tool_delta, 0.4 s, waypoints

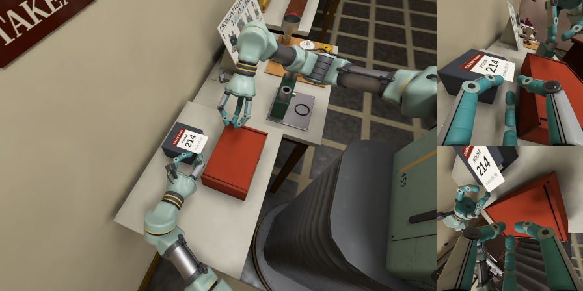R 36 534 398, -21 82 -53, 96 29 6, 19, tips 0 -18 147, 15 8 146, -15 9 146. L -90 618 309, 30 24 92, 74 -67 -7, 28, tips 0 22 146, 19 -11 147, -19 -11 147. Base. Camera 1503, -1 86 50, 100 2 0

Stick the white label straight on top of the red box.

R500500500500500500501t500500500i501500500m500500500 L507503534500500500499t500500500i500500500m500500500 B500500500
